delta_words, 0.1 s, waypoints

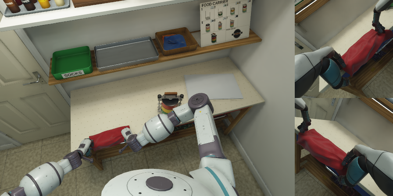R -175 1202 485, -4 100 7, -43 -8 90, 41, tips 21 27 153, 30 88 155, 6 88 154. L -437 1205 408, -1 100 8, 4 8 -100, 41, tips 21 -27 153, 30 -88 154, 6 -89 154. Base. Camera 2036, -2 81 58, 100 2 0

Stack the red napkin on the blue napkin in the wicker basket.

R up 27 tipaway 0 open 1t500500500i500500500m500500500 L up 27 tipaway 0 open 1t500500500i500500500m500501500 B500500500
